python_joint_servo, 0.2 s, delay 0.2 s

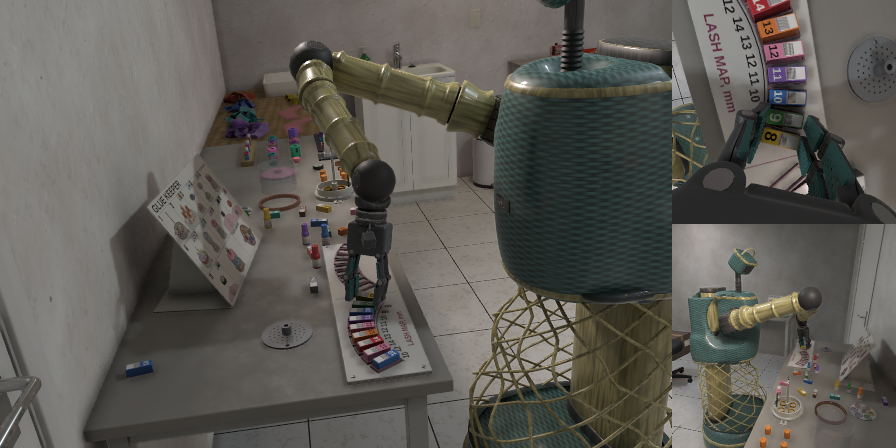R joints 113 24 67 128 86 60 48, 546 84 843, 19 17 -97, 82 -57 6, 47. Torso joints 518. Base. Camera 789 1151 1449, -17 -91 -38, -97 22 -9
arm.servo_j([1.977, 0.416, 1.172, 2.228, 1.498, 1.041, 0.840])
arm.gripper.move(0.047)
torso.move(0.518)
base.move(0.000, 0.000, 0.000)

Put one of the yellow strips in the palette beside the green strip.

arm.servo_j([1.935, 0.514, 1.172, 2.293, 1.345, 0.921, 0.900])
arm.gripper.move(0.043)
base.move(0.000, 0.000, 0.001)
